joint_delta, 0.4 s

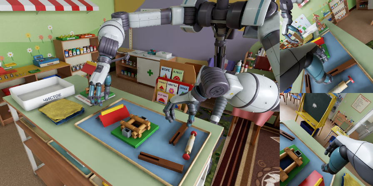R joints 103 49 -95 92 64 -47 35, 830 -212 179, 0 0 -100, 95 32 0, 39, tips 21 28 153, 30 88 155, 6 88 154. L joints 56 36 -39 103 75 -79 -41, 638 95 109, 0 0 -100, -11 99 0, 57, tips 21 -14 153, 30 -90 155, 6 -92 155. Torso joints 496. Camera 1239 387 563, -67 -60 -44, -67 75 1

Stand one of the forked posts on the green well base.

R500500500500500500500501t500500500i500500500m500500500 L485497494485490518481482t500489499i500507499m500506499
